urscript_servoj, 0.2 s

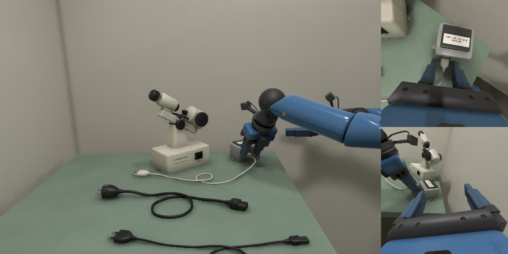R joints 14 -33 119 91 -15 62, 446 -249 117, 100 1 -6, 4 -90 44, 94. L joints -30 21 82 15 -73 154, 568 -130 42, 30 -47 -83, -83 -56 1, 39. Torso joints 652. Camera 493 870 377, 26 -94 -24, -97 -26 -4
servoj([0.2504, -0.5759, 2.0745, 1.5950, -0.2633, 1.0762]) # right
rq_move(0) # right
servoj([-0.5224, 0.3736, 1.4259, 0.2661, -1.2719, 2.6828]) # left
rq_move(150) # left
set_torso([0.652])

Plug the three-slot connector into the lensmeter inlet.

servoj([0.2489, -0.5760, 2.0746, 1.5943, -0.2620, 1.0767]) # right
servoj([-0.5047, 0.4493, 1.4008, 0.2703, -1.4709, 2.6418]) # left
